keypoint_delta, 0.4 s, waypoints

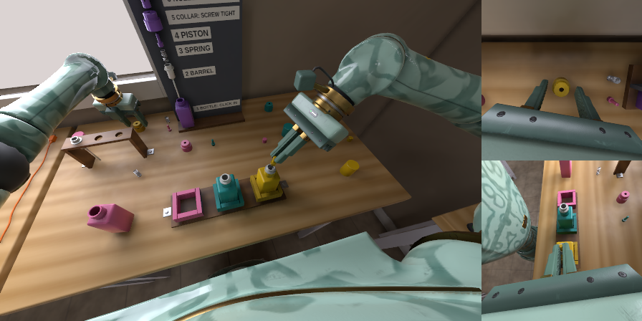R 83 283 209, -58 77 -28, -42 0 91, 6. L -389 411 455, 0 98 20, 100 0 1, 53. Base. Camera 444, 0 82 57, 100 0 0

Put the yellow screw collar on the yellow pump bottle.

R497510498497499505501499497 L500513500459500500539500501 B500500500
